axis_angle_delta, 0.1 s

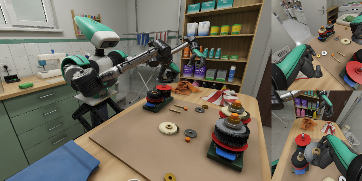R 528 -17 211, -35 22 -91, 53 85 0, 14, tips 17 26 107, 17 66 108, 7 45 65, -10 42 57, -22 41 52. L 644 222 230, -23 -36 -91, -83 55 -1, 24, tips 16 -20 107, 16 -74 108, 6 -43 74, -10 -40 66, -21 -39 60. Base. Camera 734 -709 413, -46 82 -35, 88 48 -3

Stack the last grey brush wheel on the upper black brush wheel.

right position: -1.0 0.3 -0.2; gripper: 0.0; thumb: 0.0 0.3 -0.2; index: 0.1 -0.6 -0.2; middle: 0.0 0.0 0.0; ring: 0.0 0.0 -0.1; little: 0.1 0.1 0.0
left position: 0.0 0.0 0.0; gripper: 2.4; thumb: 0.1 0.0 0.0; index: 0.0 0.0 0.0; middle: 0.0 0.0 0.0; ring: 0.0 0.0 0.0; little: 0.0 0.0 0.0
base: 0.0 0.0 0.0
